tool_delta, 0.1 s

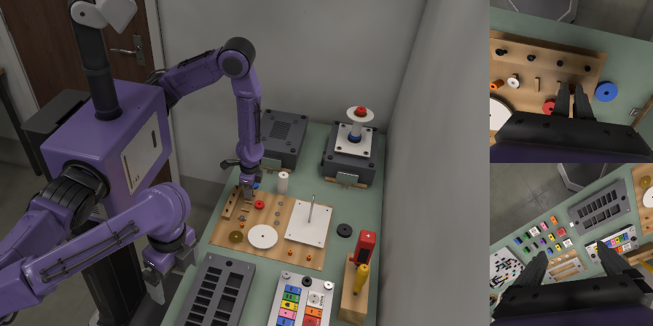R -133 718 459, 0 100 0, 55 0 83, 94. L 25 1068 1034, 0 100 0, 28 0 96, 13. Base. Camera 1092, 1 66 75, 100 -1 0

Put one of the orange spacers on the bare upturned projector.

R500500500 L500515468500500500487 B500500500
